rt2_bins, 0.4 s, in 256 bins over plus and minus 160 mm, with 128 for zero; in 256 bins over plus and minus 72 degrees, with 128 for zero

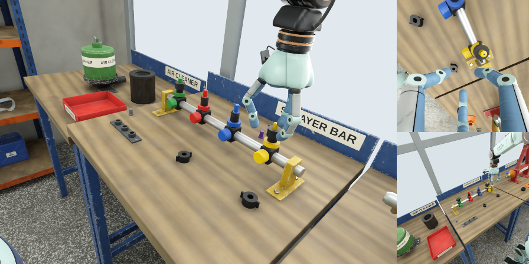R 520 -147 167, 0 0 -100, 49 -87 0, 52, tips 0 -34 146, 29 17 147, -29 17 147. Base. Camera 94 -353 395, 62 60 -50, 73 -68 8

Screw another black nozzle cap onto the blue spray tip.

0 95 116 78 128 128 202 162 128 128 128 128 128 128 128 128 128 128 128 128
